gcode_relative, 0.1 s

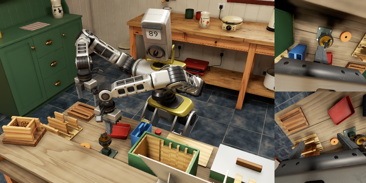R 420 -181 991, 0 0 -100, 0 100 0, 110. L 496 31 944, 0 -1 -100, 14 -99 1, 0. Base. Camera 1100 675 1687, -67 -53 -52, -61 79 -2

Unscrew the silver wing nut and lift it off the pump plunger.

T2 G91 G1 X6.2 Y-14.2 Z-0.7 A0.2 B0.4 C1.1 S0.2
